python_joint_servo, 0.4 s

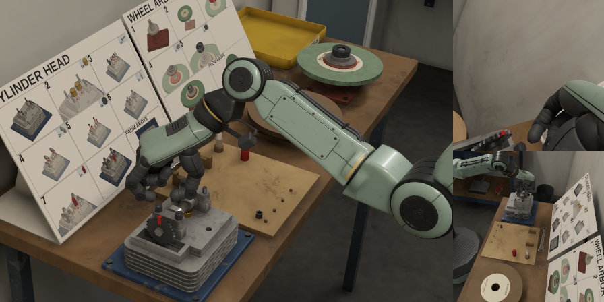R joints -12 21 90 28 -79 -41, 643 234 126, 4 6 -100, 56 82 8, 10, tips 22 35 129, 24 77 131, 8 52 89, -13 48 79. Torso joints 774. Camera -163 904 918, 59 -60 -55, -69 -72 5
arm.servo_j([-0.212, 0.359, 1.572, 0.481, -1.386, -0.718])
arm.gripper.move(0.010)
arm.move_thumb(0.022, 0.035, 0.129)
arm.move_index(0.024, 0.077, 0.131)
arm.move_middle(0.008, 0.052, 0.089)
arm.move_ring(-0.013, 0.048, 0.079)
torso.move(0.774)

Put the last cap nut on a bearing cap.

arm.servo_j([-0.060, 0.284, 1.700, 0.520, -1.466, -0.752])
arm.move_thumb(0.022, 0.036, 0.129)
arm.move_index(0.024, 0.076, 0.131)
arm.move_ring(-0.013, 0.049, 0.079)
